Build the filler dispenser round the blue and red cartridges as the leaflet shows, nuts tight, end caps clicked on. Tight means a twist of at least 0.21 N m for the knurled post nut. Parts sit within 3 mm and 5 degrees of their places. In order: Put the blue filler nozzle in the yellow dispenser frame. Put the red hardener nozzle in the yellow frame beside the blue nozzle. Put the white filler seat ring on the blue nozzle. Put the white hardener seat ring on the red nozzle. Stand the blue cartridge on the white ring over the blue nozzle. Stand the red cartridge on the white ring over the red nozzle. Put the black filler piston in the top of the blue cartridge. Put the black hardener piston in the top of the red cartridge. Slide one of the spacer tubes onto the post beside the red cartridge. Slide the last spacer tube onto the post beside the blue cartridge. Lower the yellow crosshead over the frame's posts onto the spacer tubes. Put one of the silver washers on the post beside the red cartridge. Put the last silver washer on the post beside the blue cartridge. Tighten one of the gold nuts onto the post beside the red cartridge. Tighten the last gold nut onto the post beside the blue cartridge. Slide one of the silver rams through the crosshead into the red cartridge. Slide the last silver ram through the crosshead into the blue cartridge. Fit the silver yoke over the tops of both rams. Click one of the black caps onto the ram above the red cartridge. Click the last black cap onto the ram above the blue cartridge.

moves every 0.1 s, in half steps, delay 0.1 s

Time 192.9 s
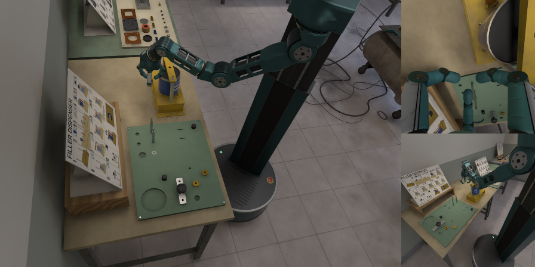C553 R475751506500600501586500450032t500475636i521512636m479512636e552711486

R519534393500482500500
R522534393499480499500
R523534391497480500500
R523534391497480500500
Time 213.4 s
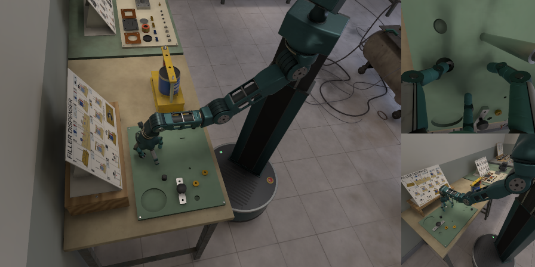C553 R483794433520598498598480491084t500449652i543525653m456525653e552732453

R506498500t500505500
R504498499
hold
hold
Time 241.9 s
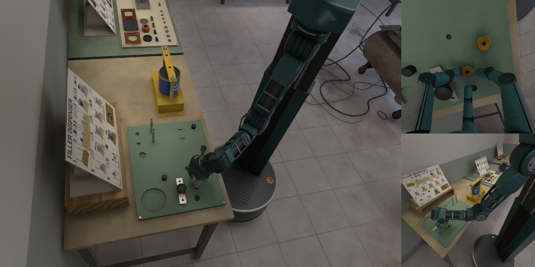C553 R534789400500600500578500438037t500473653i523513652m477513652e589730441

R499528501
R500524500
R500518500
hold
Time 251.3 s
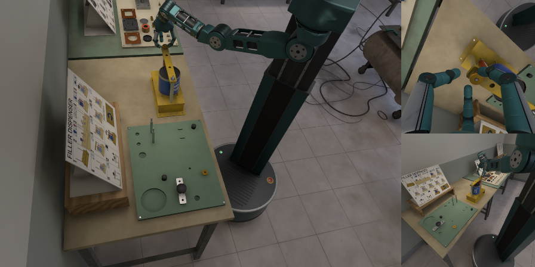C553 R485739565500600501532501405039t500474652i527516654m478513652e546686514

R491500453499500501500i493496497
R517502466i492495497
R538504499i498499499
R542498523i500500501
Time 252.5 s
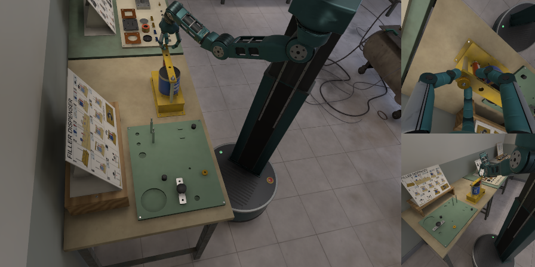C553 R490740565500600500533500406038t500475652i522513652m474515653e551696513

R471500531t500499500m505497499
R466498502
R475496477m502499500
R495498466
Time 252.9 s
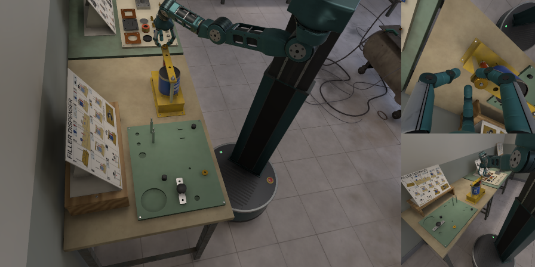C553 R484740569500600499532500405035t500474653i523513652m478513652e546680517

R505502459m499500500
R488502450
R475502449
R491502453i493496498
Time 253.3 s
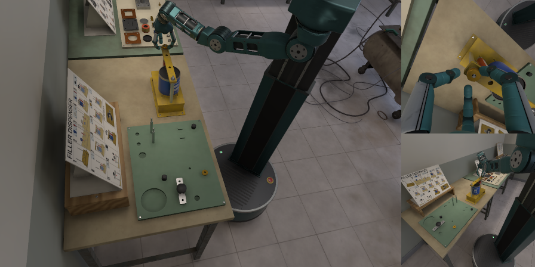C553 R484740562500600500532500405041t500473653i529517654m477513652e546688513

R518502466i491495498
R540504498i497498499
R542498523i500500501
R549498522i501501501
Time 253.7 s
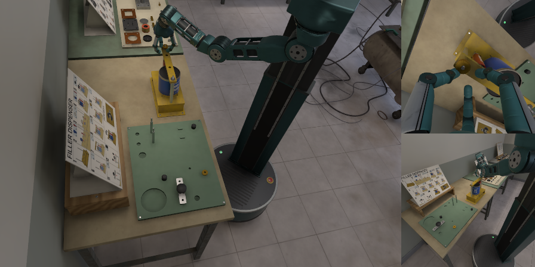C553 R486740557498600500533501406036t500472653i521512652m477513652e549696509

R558502511i501501500
R546502516t500508498
R521500530t500509497
R484498529t500504499
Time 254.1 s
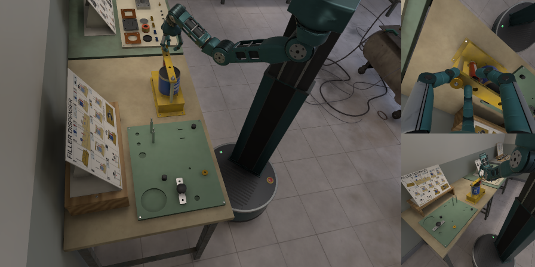C553 R495740562499600500532500405036t500473653i522513652m477513652e554702511

R460500522t500499500
R458500532
R470502546
R473500532m505497499
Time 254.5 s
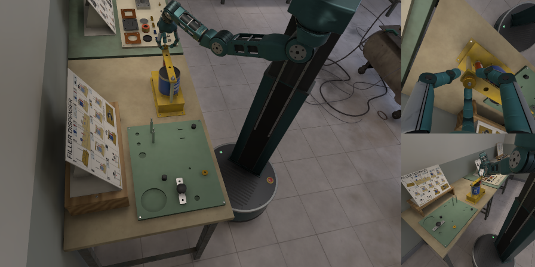C553 R488740567500600500533500406039t500474652i523513652m473516653e550692514

R466498505
R473498478
R492498466m500500499
R506502460m499500500
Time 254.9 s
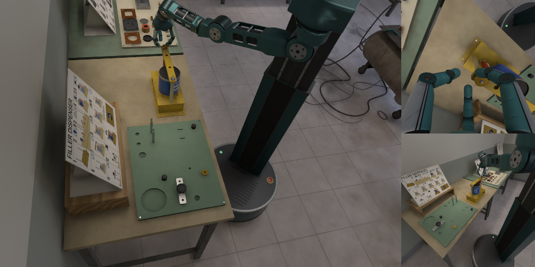C553 R484740569500600500532500405035t500474652i523513652m478513652e545678517

R492502452
R475502449
R487500452i494496499
R512500461i491495498
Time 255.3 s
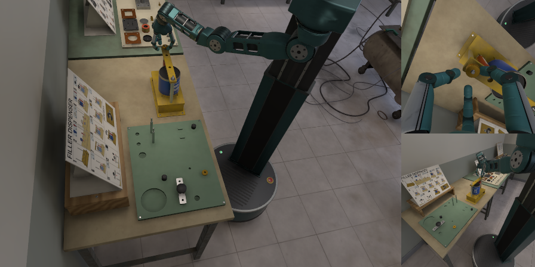C553 R482740560500600500533500405040t500474652i528516654m477513652e546688512

R537504492i496498499
R541500522i499500500
R545500523i501501500
R559502512
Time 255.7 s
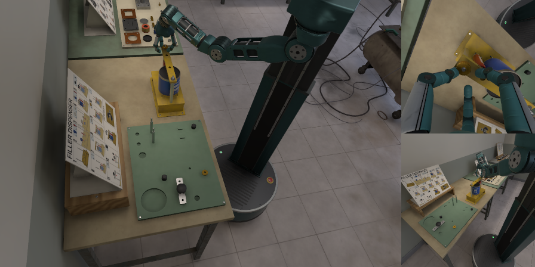C553 R487740559498600501533501406038t500470653i522512652m477513652e549697509

R551502512t500507498
R529500527t500509498
R491498531
R461500523t500500501
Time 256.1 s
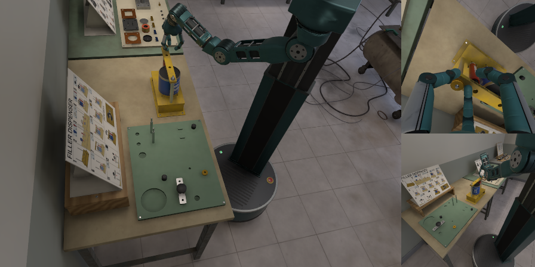C553 R495740564499600500532501405035t500475652i523513652m477513652e554701511

R457502530t500498500
R470500546t500498500
R473500535m505497499
R467498509
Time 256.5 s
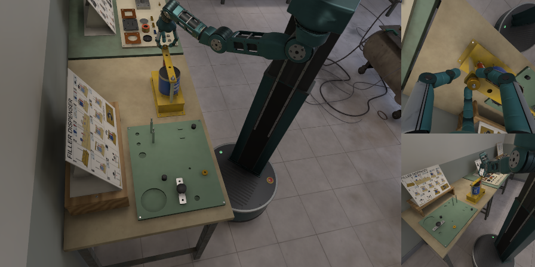C553 R487741569500600500533500405039t500474652i523513652m474515653e549689516

R469498485
R488498470m500500499
R505500465m499500500
R499502456
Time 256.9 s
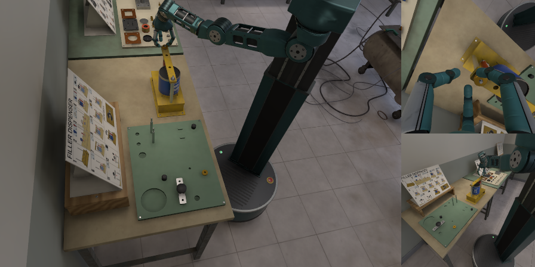C553 R484740568500600501532501405037t500473652i524514653m478513652e545680516

R481502452
R471502459i494497499
R476500476500500500500i491495498
R490500496i491495498
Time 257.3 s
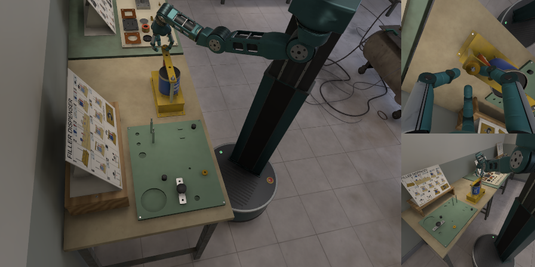C553 R481741559500600500533500405039t500473652i526515653m477513653e545687511

Ri498499499
hold
Ri502501500
R504498499
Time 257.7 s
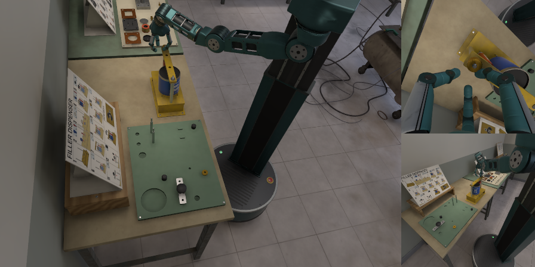C553 R481741559500600500533500405034t500473652i521512652m477513653e544686511

R516500488i503502501
R531500478
R538502494i501500500
R539500518
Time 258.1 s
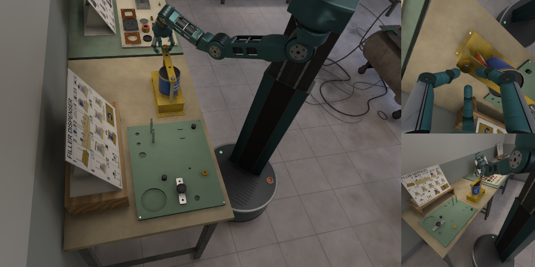C553 R485741557500600500533501405037t500473652i523514653m477513653e547693509

R546500519
R559502509t500504499
R548502515t500508498
R524500530t500509498
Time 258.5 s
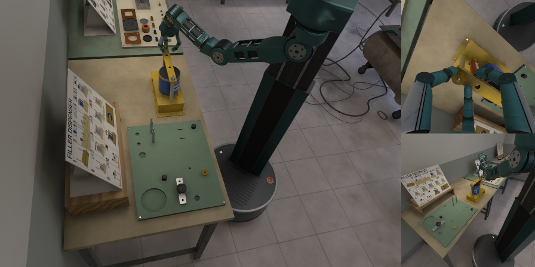C553 R493741560500600500533501406039t500469654i523513652m477513653e553701510

R485498531t500504499
R460502522t500499500
R457500530
R470500546
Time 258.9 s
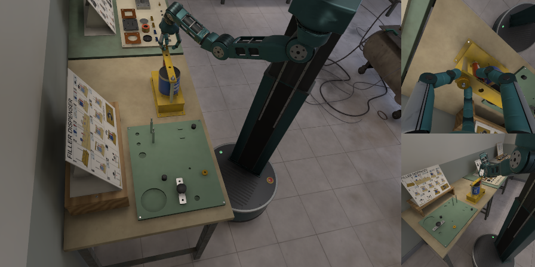C553 R490741565500600500533500406038t500475652i523513652m474515653e551696513

R474500533m505497498
R469498508
R469498483m502499499
R488496470
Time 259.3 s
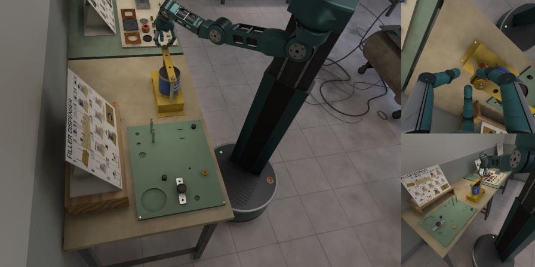C553 R484741570500600500533499405036t500474652i523513652m478513652e546680517

R506502463
R498504455i498499500
R478502449m499500501
R480500447i494497499
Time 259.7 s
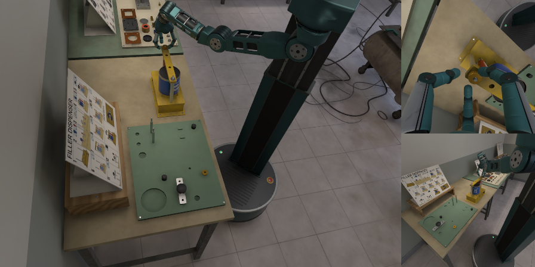C553 R485741564500600501533500405040t500474652i529517654m478513652e547687514

R504500452i491495498
R530502482
R539502515i499500500
R530498537
